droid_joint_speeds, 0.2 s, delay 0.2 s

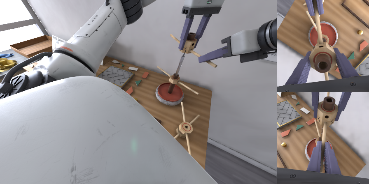R joints 95 6 -73 77 87 -63 5, 536 182 361, 27 66 -70, 92 -38 0, 9. L joints 113 29 -93 49 -79 109 -90, 579 287 365, 0 -1 -100, -93 37 0, 57. Torso joints 391. Base. Head 53 49. Camera 117 62 557, 40 53 -75, 80 -61 0

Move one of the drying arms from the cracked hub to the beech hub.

[0.08, 0.00, 0.07, -0.04, 0.06, -0.09, -0.02, 1.00, 0.00, 0.00, 0.00, -0.01, 0.00, 0.00, 0.00, 0.63, 0.000, 0.000, 0.000, 0.00, 0.00, 0.00]
